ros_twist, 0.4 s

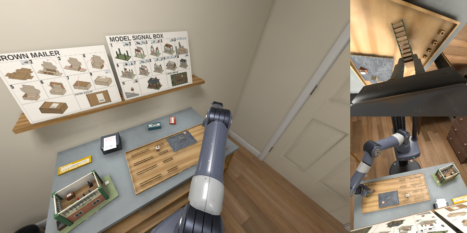R 453 -409 68, -18 32 -93, -87 -49 0, 27. Base. Camera 16 108 755, 68 -39 -62, -50 -87 0

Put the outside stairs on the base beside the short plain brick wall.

twist: {linear: {x: -0.001, y: -0.001, z: 0.018}, angular: {x: -0.01, y: -0.02, z: 0.00}}
gripper: {position: 0.019}
cmd_vel: {linear: {x: 0.000, y: 0.000}, angular: {z: 0.000}}
